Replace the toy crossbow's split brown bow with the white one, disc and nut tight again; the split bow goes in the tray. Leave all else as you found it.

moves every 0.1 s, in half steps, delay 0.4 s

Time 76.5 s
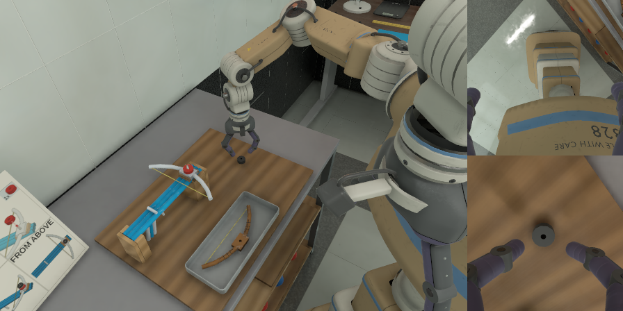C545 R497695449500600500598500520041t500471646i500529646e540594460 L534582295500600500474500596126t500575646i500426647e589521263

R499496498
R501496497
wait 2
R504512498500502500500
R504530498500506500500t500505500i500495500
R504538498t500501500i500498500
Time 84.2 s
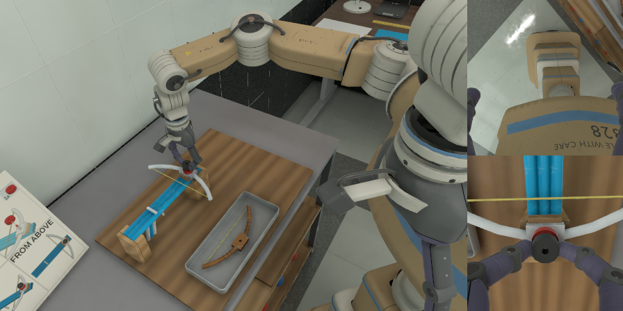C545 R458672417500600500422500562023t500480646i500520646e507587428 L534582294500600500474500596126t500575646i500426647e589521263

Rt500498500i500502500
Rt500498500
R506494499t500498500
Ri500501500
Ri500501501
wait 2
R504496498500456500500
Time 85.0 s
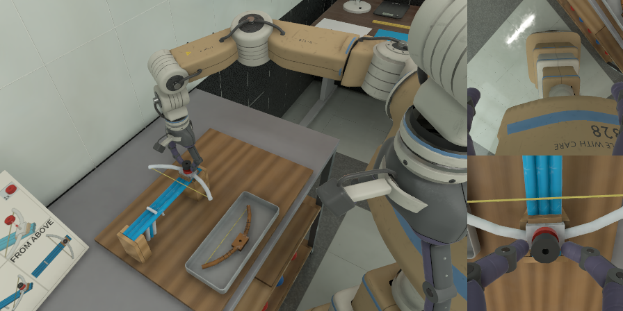C545 R458672417500600500422500562032t500475646i500524646e508587429 L534582294500600500474500596126t500575646i500426647e589521263

R504494498500410500500
R504494498500392500500
R504496498500390500500
R504496498500390500500e498482490
R503496497500392500500
R504496498500390500500
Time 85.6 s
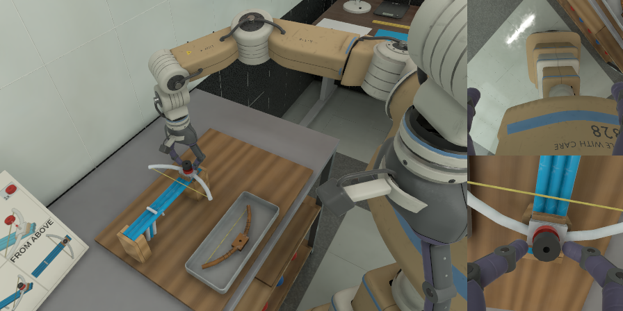C545 R458672417500600500403500525033t500475646i500525647e508585429 L534582294500600500474500596126t500575646i500426647e589521263

R504496498500390500500
R504496498500390500500
R504496498500388500500e497506497
R504496498500388500500
R504498500500390500500
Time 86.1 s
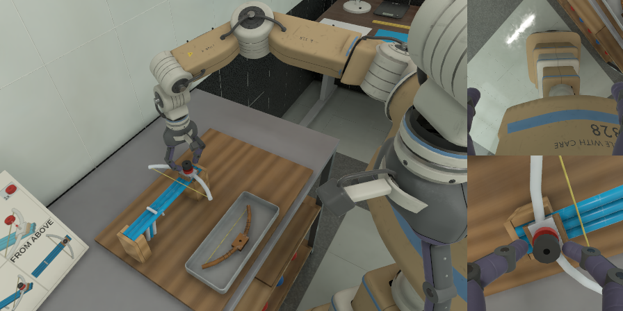C545 R458672417500600500427500432033t500475646i500525647e508581428 L534582294500600500474500596126t500575646i500426647e590522264

R504498498500392500500e497502493
R504494498500392500500
R504496498500390500500e497504493
R502496499500388500500e497508497
R504498498500390500500
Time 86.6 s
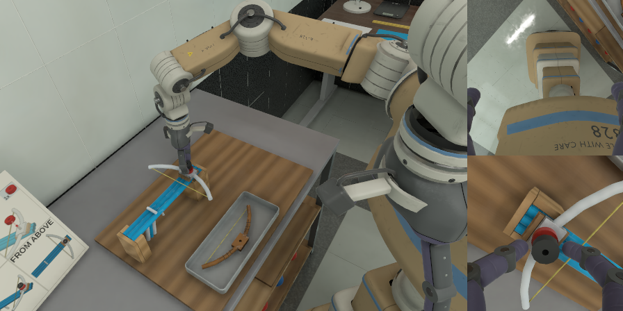C545 R458672417500600500519500402033t500475646i500525647e508581427 L534582295500600500474500596126t500575646i500426647e589521263

R504496498500388500500e497502497
R503496497501388502500
R502496499501390502500e498502495
R504496498500392500500
R504496498500390500500e497502493
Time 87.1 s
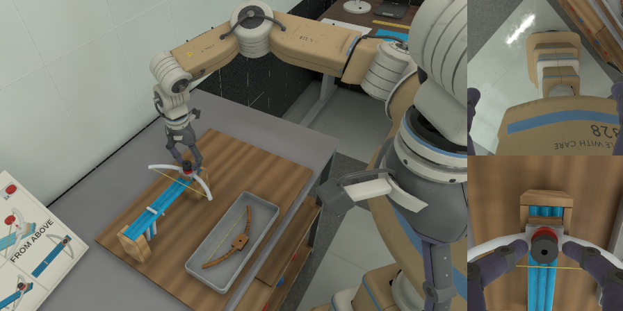C545 R458672417501600500593499464033t500475646i500525647e508581427 L534582295500600500474500596126t500575646i500426647e589521263

R504496498500390500500e497506499
R504496498500390500500
R502496499500388500500e497500493
R504498498500398500500t500504501i500494500e498504495
R504498498500436500500
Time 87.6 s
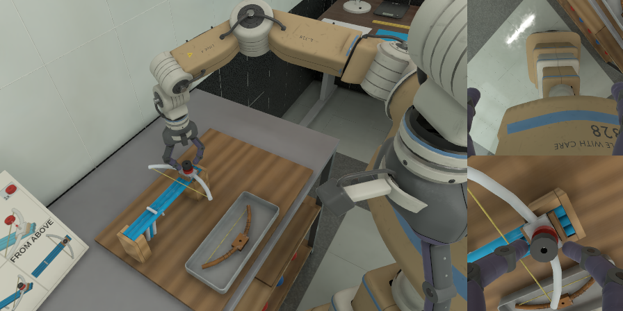C545 R458672416500600500580500559033t500475646i500525647e508581427 L534582294500600500474500596126t500575646i500426647e589521263

R504496498500474500500t500504500
R504498498t500504499i500494499
R504498498500508500500t500511496i500484494
R504498498500546500500t500517493i500475489
R504498498501586502500i500477490
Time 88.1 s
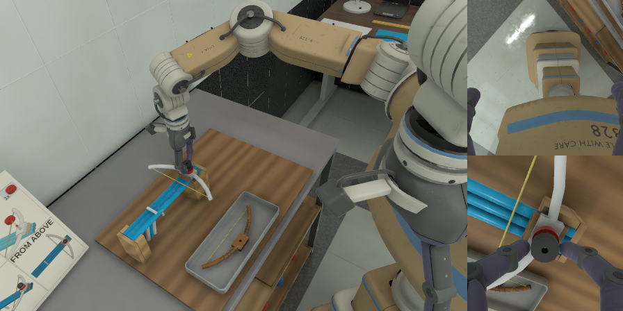C545 R458672417500600500514500599026t500478647i500521647e508581427 L534582294500600500474500596126t500575646i500426647e589521264

R504498498501608502500t500515494i500479491
R504496498500614500500t500514495
R504496498500612500500
R504496498500614500500i500478491
R504496498500610500500e497502497
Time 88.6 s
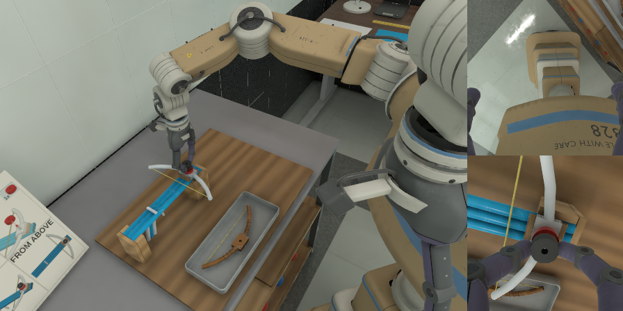C545 R458673416500600500553500585021t500480645i500518646e508583428 L534582294500600500474500596126t500575646i500426647e589521264

R504496498500612500500
R504496498500610500500e498498495
R504498498500612500500i500479492
R504496498500614500500e499500492
R504496500500612500500i500480492
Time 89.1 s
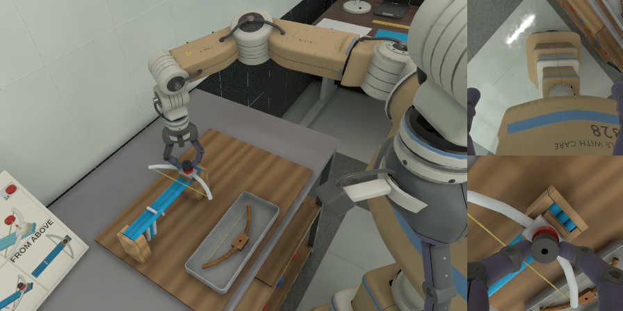C545 R458672416500600500600500498021t500480646i500518646e508586428 L534582295500600500474500596126t500575646i500426647e589521263

R504496498500614500500t500513495e499500492
R504498498500612500500e498498495
R504496498500612500500
R504496500500612500500e498502496
R504496500500612500500
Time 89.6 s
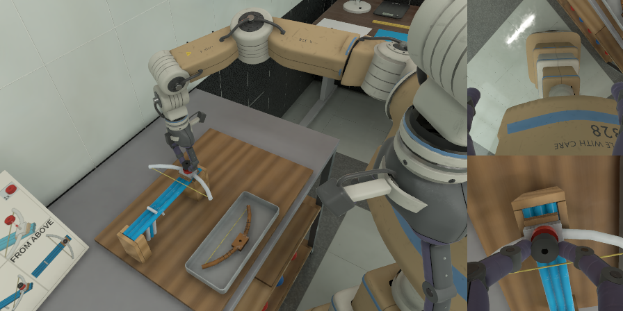C545 R458673416500600499551500414021t500480646i500518646e508586428 L534582294500600500474500596126t500575646i500426647e589521264

R504496498502614499500e495498494
R504498498500612500500e497498493
R504496498500612500500
R504496498500614500500e497502493
R504498498500612500500
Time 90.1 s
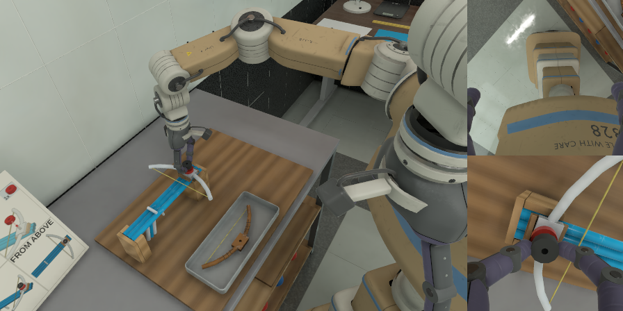C545 R458673417500600500452500412021t500480645i500518646e508586428 L534582294500600500474500596126t500575646i500426647e589521264

R504496498500610500500e498500495
R504496498500614500500
R504496498500612500500
R504496498500604500500t500510497i500485495
R504496498501568502500t500503499i500495498
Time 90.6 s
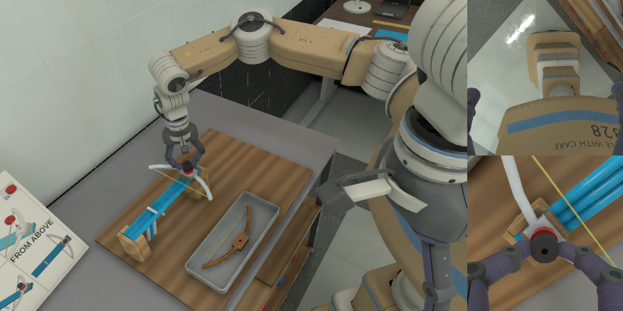C545 R458673417500600500400500496021t500480645i500518646e508586428 L534582294500600500474500596126t500575646i500426647e589521264

R505496498501524502500t500499500i500501500
R504494498500504500500t500497500i500503500
Rt500496500i500504500
R504496498
Ri500503500
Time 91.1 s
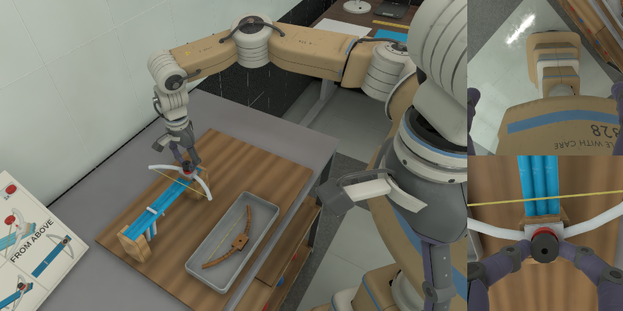C545 R458673416500600500428500569023t500479646i500519647e508588429 L534582294500600500474500596126t500575646i500426647e589521264

R504496498500492500500i500502500
R504496498500456500500i500502500
R504494498501414502500t500499500e500484496
R504494498501392502500
R504496498500390500500
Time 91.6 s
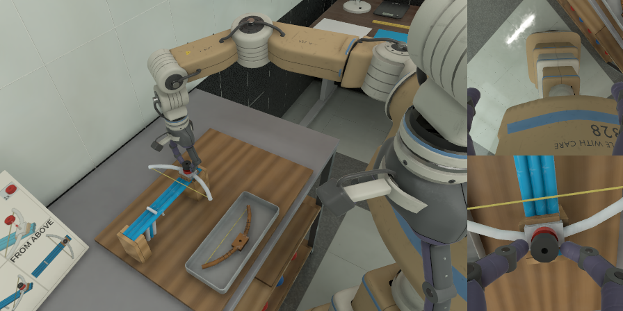C545 R458672417500600500428500569032t500475646i500524647e508588428 L534582294500600500474500596126t500575646i500426647e589521264

R504496498500390500500
R504496498500388500500
R503496497500390500500e497486493
R504496498500390500500
R504496498500390500500
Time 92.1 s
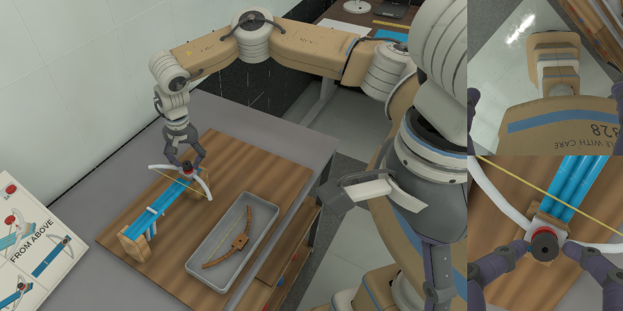C545 R458672417500600500400500494034t500474646i500525647e508584428 L534582294500600500474500596126t500575646i500426647e590522264

R505498498500388500500e497500493
R504496498500390500500
R504496500500390500500e497502493
R504496498500388500500e497506499
R504496498501390502500
